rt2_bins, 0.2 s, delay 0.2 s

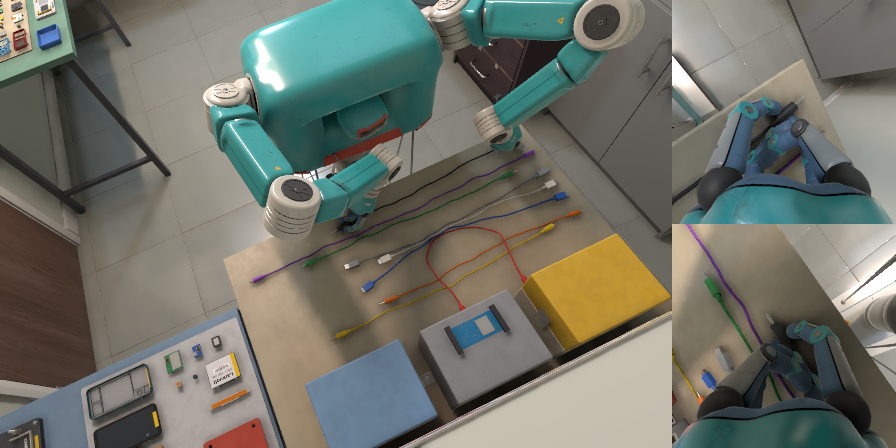R 261 -118 16, 6 -56 -82, -9 82 -57, 0, tips 0 24 80, 13 0 124, 0 -5 96, -13 0 124. L 218 387 12, -19 55 -82, -28 76 58, 0, tips 0 -24 80, 13 0 123, 0 5 96, -13 0 123. Base. Camera 774 -205 1021, -46 6 -89, 36 92 -13

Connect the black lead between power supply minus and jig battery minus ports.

0 128 127 127 128 128 128 255 128 128 128 128 128 128 128 128 128 127 128 127 128 128 128 128 128 128 255 128 128 128 129 128 129 128 128 128 128 128 129 128 128 128
